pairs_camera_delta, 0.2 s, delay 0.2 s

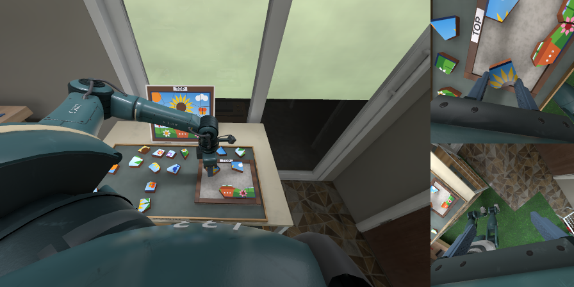R 444 37 87, 0 69 72, 85 38 -37, 110. L -22 97 623, 0 69 72, 10 72 -69, 51. Base. Head 32 46. Camera 1369, 0 -70 -72

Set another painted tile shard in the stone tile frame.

R: position x=+0 y=+0 z=+0 | L: position x=+50 y=-15 z=+22 rotation rx=-0.2 ry=-25.8 rz=-26.9 grip=-10 | base forward=+0 left=+0 turn_left=+0.0 | head pan=-0.1 tilt=-0.1
